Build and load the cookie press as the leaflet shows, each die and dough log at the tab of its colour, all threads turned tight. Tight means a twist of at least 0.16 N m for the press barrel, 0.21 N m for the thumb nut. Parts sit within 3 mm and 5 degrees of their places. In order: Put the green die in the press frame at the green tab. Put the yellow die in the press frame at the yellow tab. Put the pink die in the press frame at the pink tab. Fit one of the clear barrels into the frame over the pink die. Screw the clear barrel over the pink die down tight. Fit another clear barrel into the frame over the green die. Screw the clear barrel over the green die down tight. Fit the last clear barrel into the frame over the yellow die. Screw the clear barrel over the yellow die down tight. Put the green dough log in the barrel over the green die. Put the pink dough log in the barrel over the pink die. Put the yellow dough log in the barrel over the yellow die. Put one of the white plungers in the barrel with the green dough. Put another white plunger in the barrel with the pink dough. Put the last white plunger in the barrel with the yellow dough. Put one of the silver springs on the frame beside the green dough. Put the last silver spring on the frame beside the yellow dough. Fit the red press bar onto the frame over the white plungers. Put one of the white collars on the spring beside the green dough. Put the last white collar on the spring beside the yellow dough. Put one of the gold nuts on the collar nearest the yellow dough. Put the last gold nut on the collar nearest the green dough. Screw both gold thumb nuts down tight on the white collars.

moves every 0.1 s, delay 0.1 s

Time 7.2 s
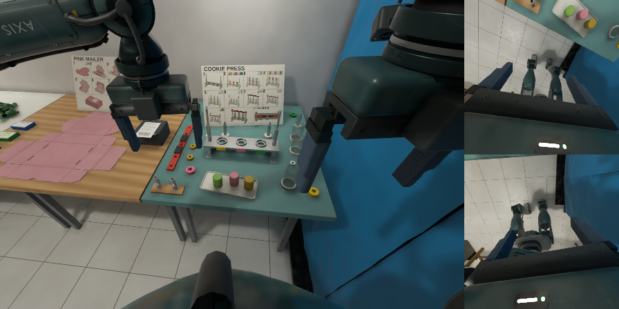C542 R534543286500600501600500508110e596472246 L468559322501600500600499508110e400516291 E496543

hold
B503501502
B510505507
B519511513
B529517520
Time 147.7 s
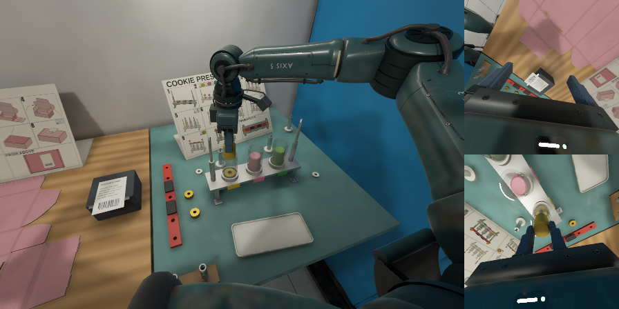C541 R496584354500600501496501400030e566521328 L386556296501600501425500566110e369521226 E481541

R500510500
hold
hold
hold
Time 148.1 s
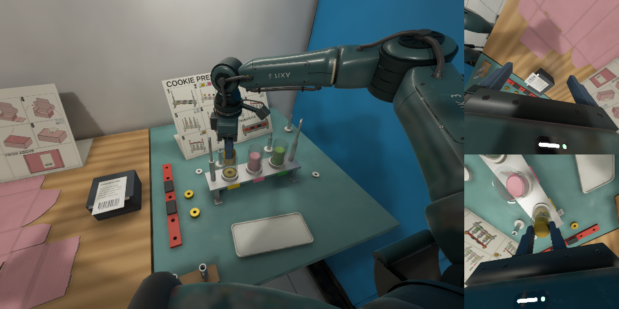C541 R496588354499600501496501400030e566522328 L386556296501600501425500566110e369521226 E481541

R500500500500500501512
hold
hold
hold
R500498500
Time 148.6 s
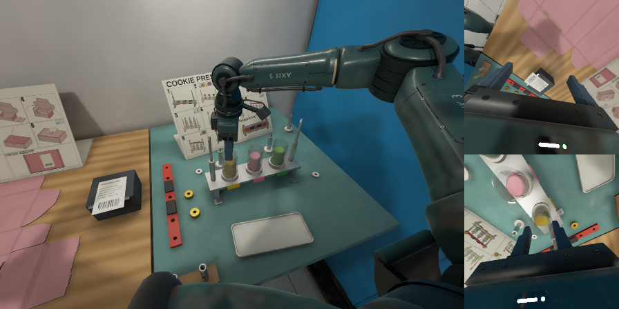C541 R496588354499600501496501400042e566523328 L386556296501600501425500566110e369521226 E481541

R500494500
R497488508
R493481522
R488487534
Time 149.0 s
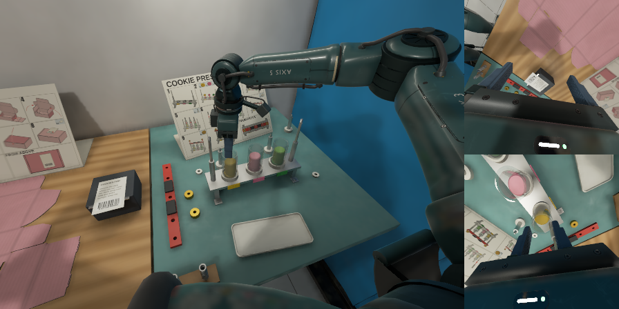C541 R495585355498600501496501400042e566522328 L386555296501600501425500566110e369521226 E481541

R484504542
R485522542500500499500
R487535536
R491539525
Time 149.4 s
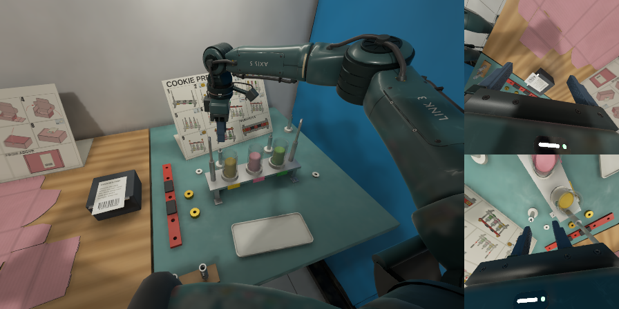C541 R489586372499600500496500400042e552526330 L386556296501600501425500566110e369521226 E481541

R496535514
R499524506
R500511501
hold
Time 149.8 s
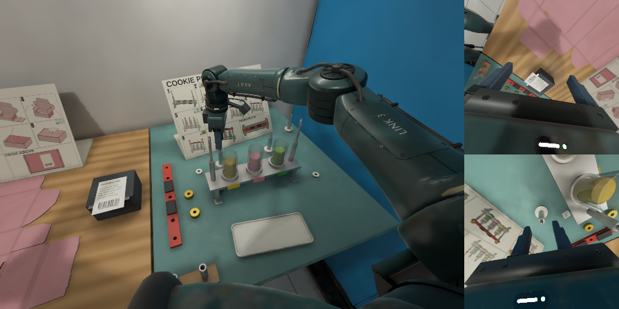C541 R486600379499600500496500400042e543535331 L386556296501600501425500566110e369521226 E481541

R500500500
hold
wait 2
R500504500500500500497
R499510501
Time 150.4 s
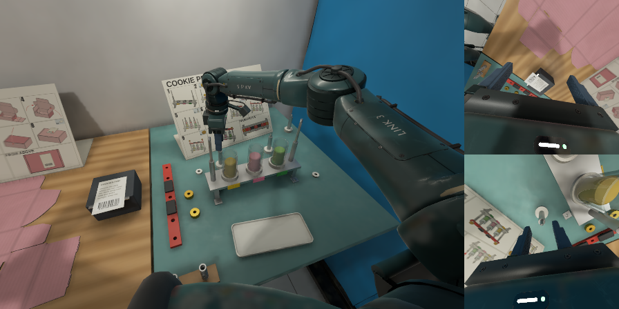C541 R486600379499600501496501400042e543535331 L386556296501600501425500566110e369521226 E481541

R499521501500500500497
R500528500
R501524499500499500497
R500515500
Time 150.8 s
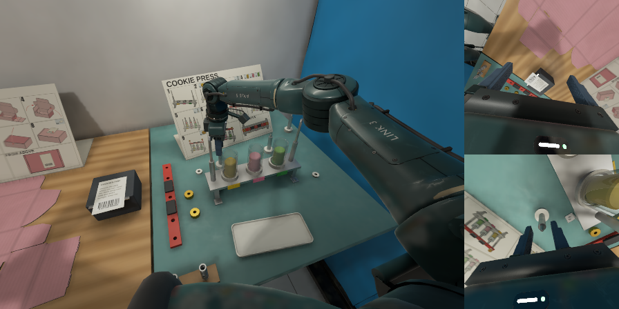C541 R486609379499600500496500400036e542539331 L386556296501600501425500566110e369521226 E481541

R500506500
hold
hold
hold
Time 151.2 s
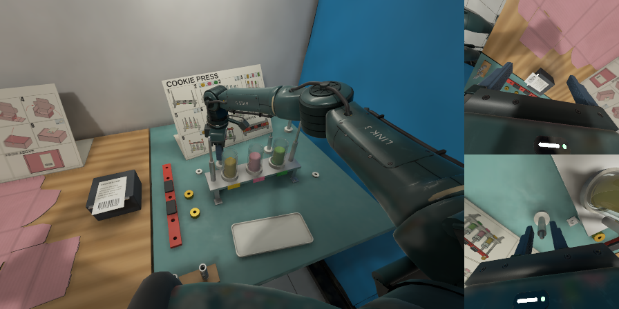C541 R486612379499600500497500400033e542541331 L386556296501600501425500566110e369521226 E481541

R500500500
R500500500500500500476
hold
hold
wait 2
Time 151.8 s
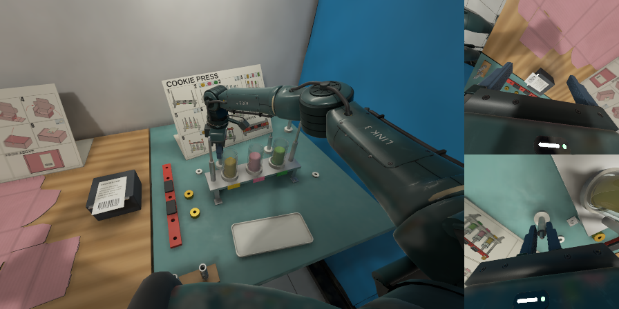C541 R486612379499600500497500400016e542541331 L386556296501600501425500566110e369521226 E481541

hold
R500500500500500500493
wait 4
R503486502
R508472504
R518465507
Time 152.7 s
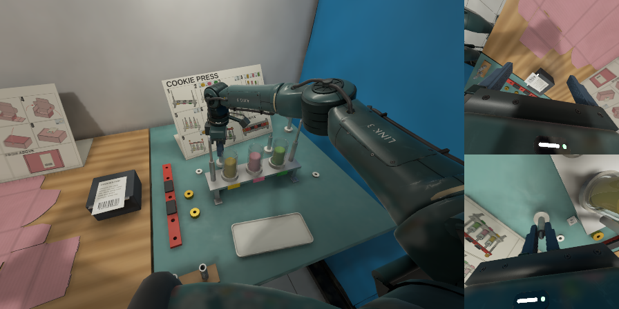C541 R487608380499600501497501400015e542540331 L386556296501600501425500566110e369521226 E481541

R527466509
R534467511
R537470509e526480498
R539472506e529480496
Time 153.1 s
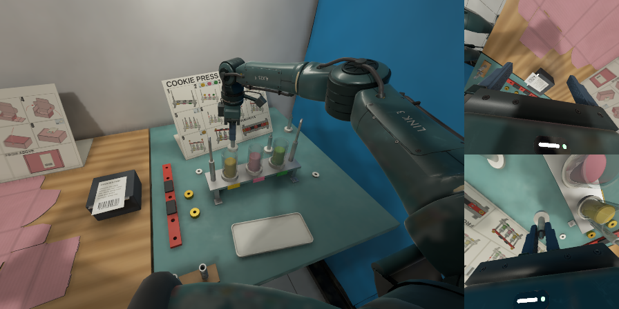C541 R499594384499600501497501400015e552533331 L386556296501600501425500566110e369521226 E481541

R539471501e533484494
R537471495
R536470489
R534470483
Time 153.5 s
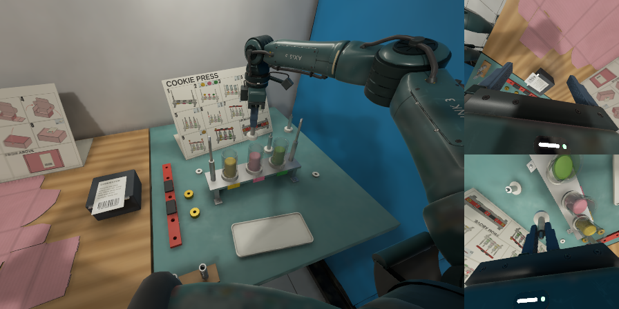C541 R516581384499600501497501400015e566525329 L386555296501600501425500566110e369521226 E481541

R532471479
R530473475
R528477473
R521492478
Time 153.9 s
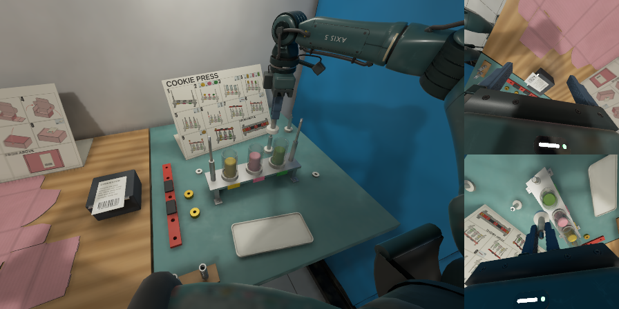C541 R531569374499600502497502400015e583519322 L386555296501600501425500566110e369521226 E481541

R513508485
R506514493
R501513498
R500509500
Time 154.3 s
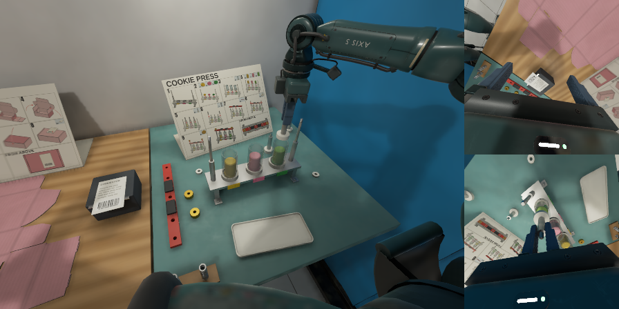C541 R536571369500600501497501400015e592520318 L386555296501600501425500566110e369521226 E481541

R500505500
R500502500
hold
hold
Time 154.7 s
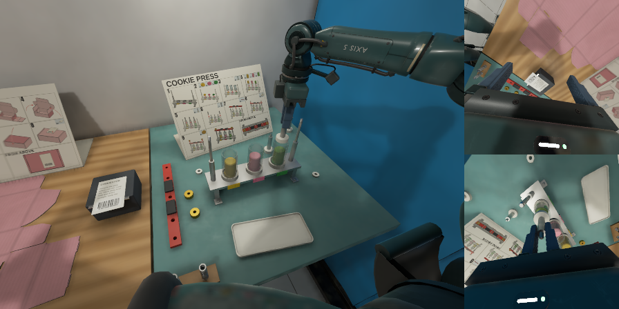C541 R536573369500600501497501400015e592522318 L386555296501600501425500566110e369521226 E481541

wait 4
R500502500
R500504500
R500506500
R500508500
R500514500
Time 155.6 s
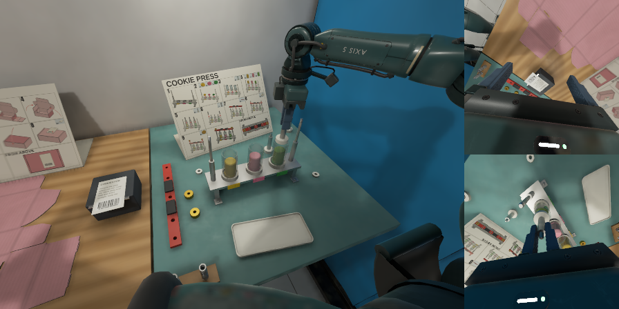C541 R536575369500600501497501400015e592522318 L386555296501600501425500566110e369521226 E481541

R500519499
R500515500
R500508500
R500503500
